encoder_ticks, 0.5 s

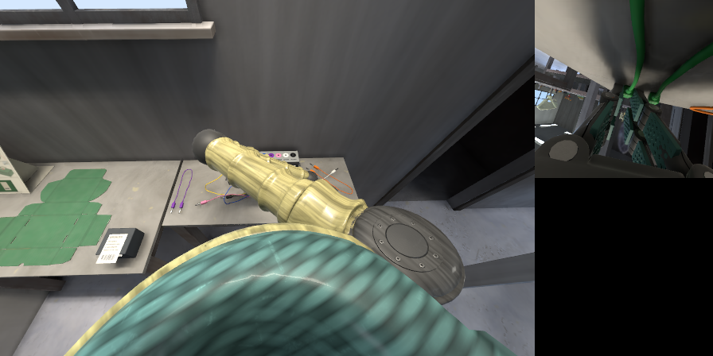R joints 79 -17 -47 116 29 -28 -68, 266 -572 30, -73 -50 -46, 57 -82 0, 13. Torso joints 817. Base. Head -30 54. Camera 113 -37 836, 50 -29 -81, -51 -86 0
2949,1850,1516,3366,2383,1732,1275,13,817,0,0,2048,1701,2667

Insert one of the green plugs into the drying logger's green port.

3111,1838,1603,3465,2383,1778,1306,0,817,0,0,2048,1703,2666
